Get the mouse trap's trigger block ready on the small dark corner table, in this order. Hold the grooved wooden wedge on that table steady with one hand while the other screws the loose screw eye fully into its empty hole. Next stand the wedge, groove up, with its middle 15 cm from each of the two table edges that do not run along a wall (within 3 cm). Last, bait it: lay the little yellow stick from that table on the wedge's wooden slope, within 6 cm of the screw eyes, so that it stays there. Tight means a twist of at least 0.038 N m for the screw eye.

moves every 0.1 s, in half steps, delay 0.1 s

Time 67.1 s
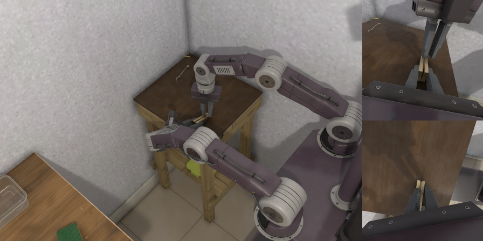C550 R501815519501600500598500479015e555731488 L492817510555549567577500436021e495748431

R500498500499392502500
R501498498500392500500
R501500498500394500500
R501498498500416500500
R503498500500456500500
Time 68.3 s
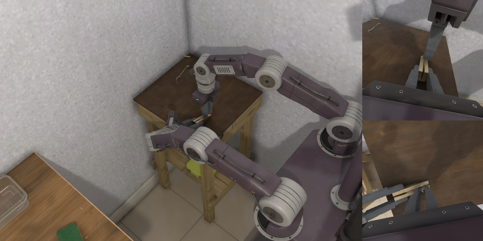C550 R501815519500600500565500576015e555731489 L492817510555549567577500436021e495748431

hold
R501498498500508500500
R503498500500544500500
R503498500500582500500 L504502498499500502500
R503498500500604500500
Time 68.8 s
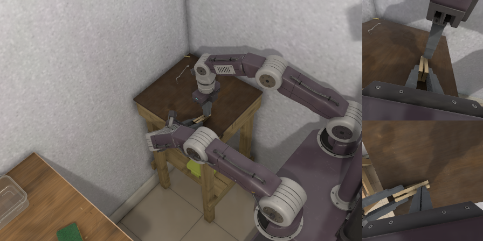C550 R501815519500600500579500561001e555731489 L492817510556549567577500436021e495748431

R501498498500608500500
R501498498500608500500
R501498498500608500500
R503498500500608500500
R503498500500608500500
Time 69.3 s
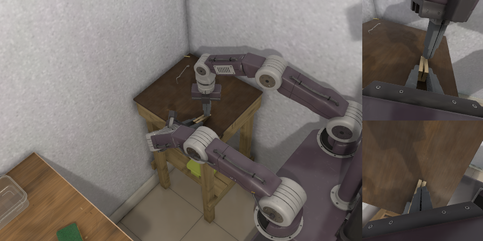C550 R501815519500600500598500478001e555731489 L492817510555549567577500437021e495748431

R503498500500608500500
R503498500500608500500
R501498498500608500500
R501498498500608500500
R501498498500608500500
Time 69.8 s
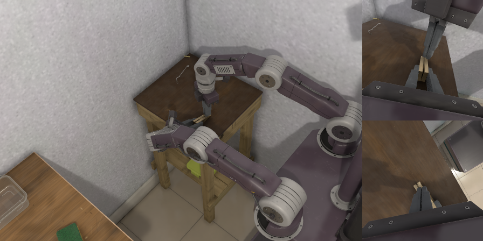C550 R501815519500600500528500404001e555731489 L492817510555549567577500437021e495748431

R501498498500608500500
R501498498500608500500
R501498498500608500500
R503498500500608500500
R503498500500608500500
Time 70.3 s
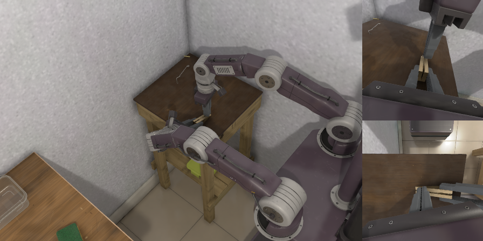C550 R501815519501600500444500417001e555732489 L492817510555549567577500436021e495748431

R501498498500608500500
R501498498502608501500
R501498498502606501500
R501498498499606502500
R501498498499608502500
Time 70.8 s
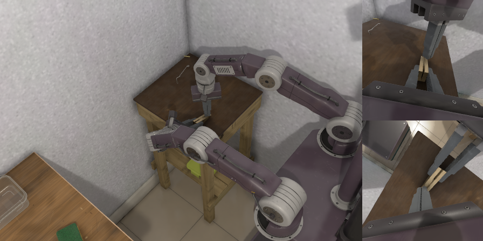C550 R501815519501600500400501509001e555732489 L492817510555549567577500436021e495748431

R501498498500608500500
R501498498500608500500
R501498498500608500500
R501498498502608501500
R501498498502608501500
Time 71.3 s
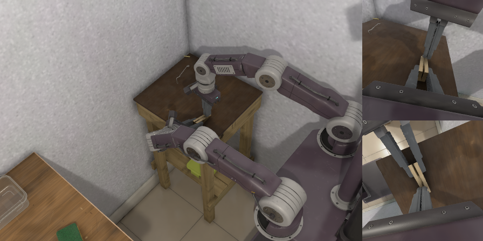C550 R501815519500600499443501582001e555732489 L492817510555549567577500436021e495748431

R500498500500608500500
R500498500500600500514
R500498500500564500500
R501498498502526501500
hold
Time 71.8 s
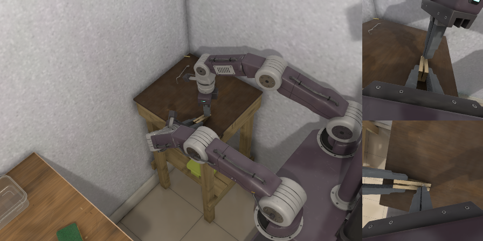C550 R501815519500600500524500597001e555731489 L492817510555549567577500437021e495748431

hold
R503498500
hold
hold
R501498498500456500500
R501498498500414500500
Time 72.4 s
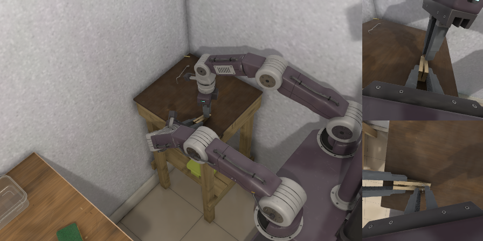C550 R501815519500600500524500597015e556731488 L492817510555549567577500437021e495748431

R503500500500394500500
R503500500500392500500
R503498500500392500500
R501498498500392500500
R501498498500392500500
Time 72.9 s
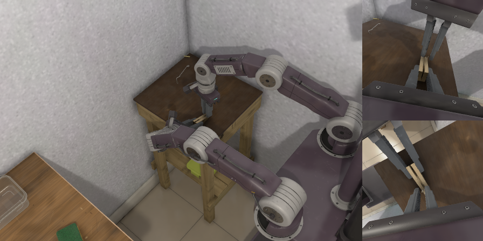C550 R501815519500600500435500576015e556731489 L492817510555549567577500437021e495748431

R501498498500392500500
R503498500502394501500
R503498500502394501500
R503498500502392501500
R501498498501392498500
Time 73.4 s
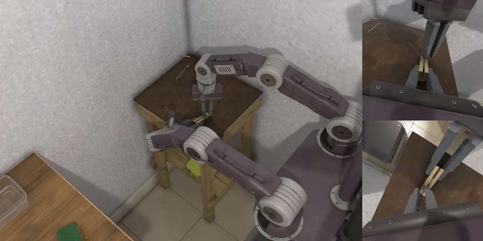C550 R501815519499600501401499489015e556730488 L492817510555549567577500437021e495748431

R503500500501392498500
R501500498503392500500
R502498501503392500500
R501498498503392500500
R503500500501394498500
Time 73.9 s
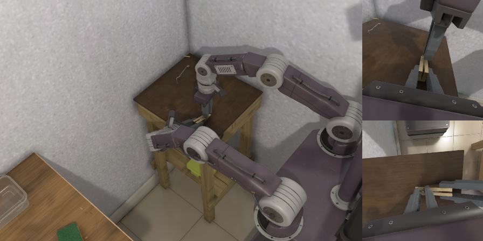C550 R501815519499600501453500412015e556729488 L492817510555549567577500437021e495748431

R503498500503394500500
R503498500503392500500
R501498498503392500500
R501500498503392500500
R501500498504392498500
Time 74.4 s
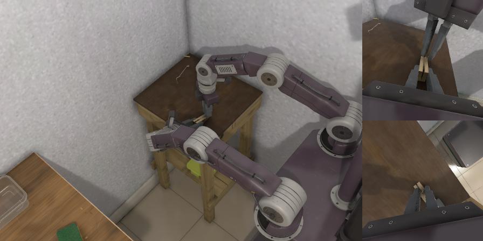C550 R501815519498600501546502411015e556728488 L492817510555549567577500437021e495748431

R503498500504392498500
R500498500503392500500
R502498501503394500500
R503498500504394498500
R501498498504392498500
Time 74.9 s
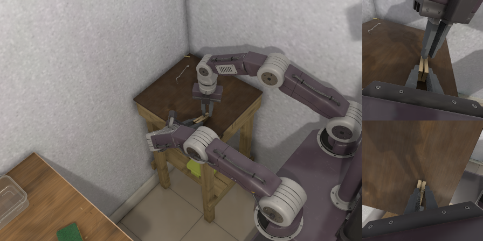C550 R501815519497600502599503488015e557728488 L492817510555549567577500437021e495748431

R501498498503392500500
R501498498503392500500
R501498498506400500500
R501500498503436500500
hold
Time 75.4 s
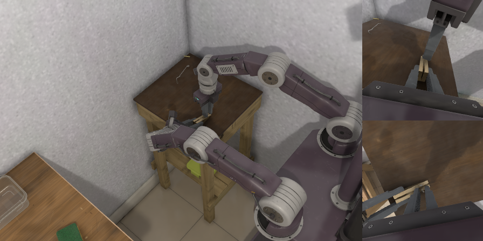C550 R501815519496600502567501574015e557727488 L492817510555549567577500437021e496748431

R502498501500496500500
hold
hold
R501500498500500500485
hold
hold
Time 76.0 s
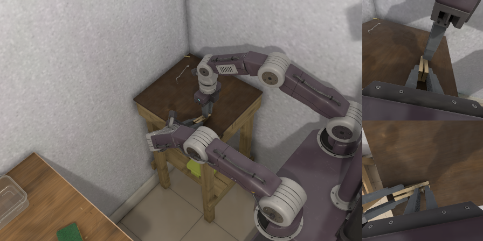C550 R501815519496600502566501576013e557727488 L492817510555549567577500437021e496748431

hold
R503498500499524502500
R503498500499566502500
R503498500496596502500
R501498498496606502500
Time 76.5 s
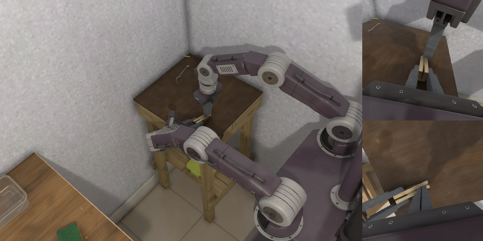C550 R501815519496600502580502560001e557727488 L492817510555549567577500436021e495748431

R501498498496606502500
R501498498497606503500
R501498498497608503500
R501498498496608502500
R501498498495608503500
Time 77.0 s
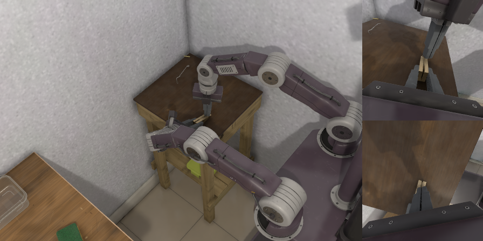C550 R501815519497600503592504460001e557727488 L492817510555549567577500436021e495748431

R501498498495608503500
R501498498496608502500
R501498498497608503500
R501498498497608503500
R500498500496608505500
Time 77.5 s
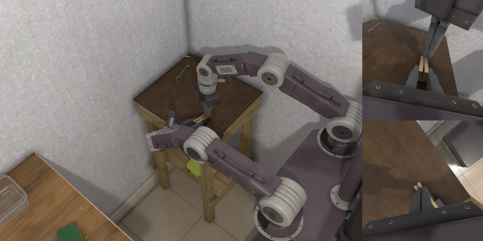C550 R501815519497600503528503404001e557727488 L492817510555549567577500436021e495748431

R500498500495608503500
R500498500495608503500
R501498498497608503500
R501498498497608503500
R500498500497606503500
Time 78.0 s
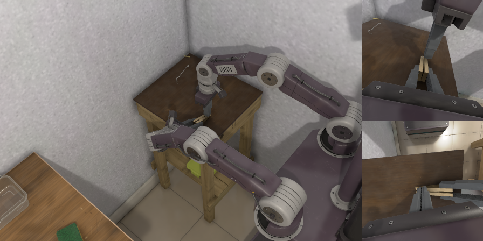C550 R501815519497600502429500430001e557728488 L492817510555549567577500437021e495748431

R502498501496606505500
R502498501496608505500
R503498500496608502500
R501498498496608502500
R501498498497608503500
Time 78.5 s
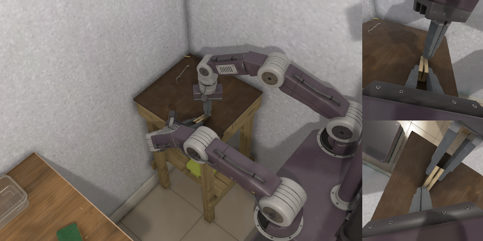C550 R501815519497600502400497509001e557728488 L492817510555549567577500437021e496748431

R501498498497608503500
R501498498496608502500
R501498498496608502500
R501498498497608503500
R501498498497608503500
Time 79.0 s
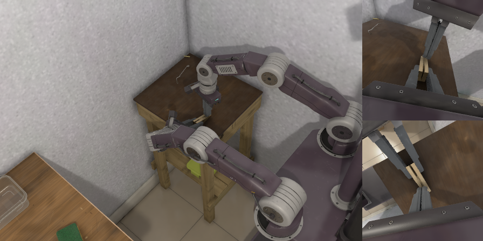C550 R501815519497600502460497592001e557728488 L492817510555549567577500436021e495748431

R500498500496606505500
R500498500497584503514
R501498498499544502500
hold
hold
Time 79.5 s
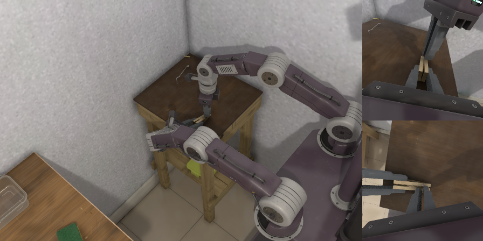C550 R501815519496600502526499597015e557727488 L492817510555549567577500437021e495748431

hold
hold
R503500500503456500500
R503500500503414500500
R500498500504394498500
